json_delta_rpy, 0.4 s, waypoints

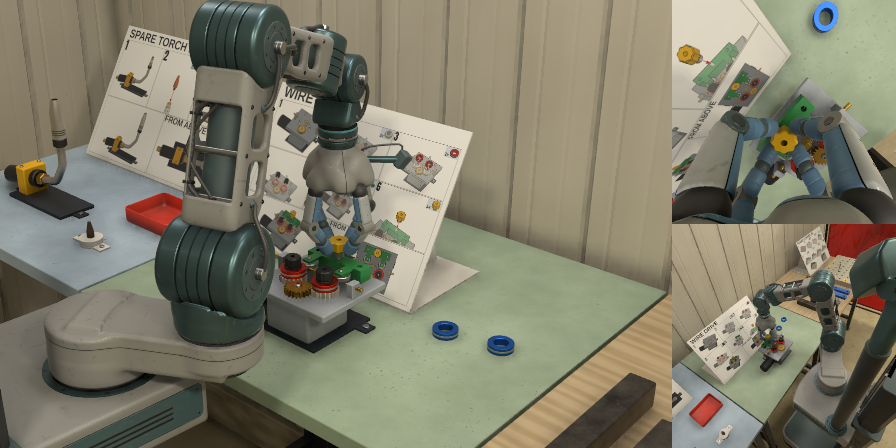R 475 -9 963, 0 -1 -100, -100 1 0, 28, tips 0 -23 156, 23 0 157, 0 24 157, -24 0 157. Base. Camera -474 -1022 1631, 62 66 -42, 73 -68 -1

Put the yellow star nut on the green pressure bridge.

{"arm": {"position": {"x": 0.0, "y": -0.1, "z": -1.0}, "rotation": {"roll": 0.1, "pitch": -0.4, "yaw": -35.2}, "grip": 0.08, "thumb": {"thumb_x": 0.0, "thumb_y": 12.7, "thumb_z": -5.9}, "index": {"index_x": -22.8, "index_y": 0.0, "index_z": -12.2}, "middle": {"middle_x": 0.0, "middle_y": -21.7, "middle_z": -11.0}, "ring": {"ring_x": 21.9, "ring_y": 0.0, "ring_z": -11.0}}, "base": {"forward": 0.2, "left": 0.0, "turn_left": 0.0}}
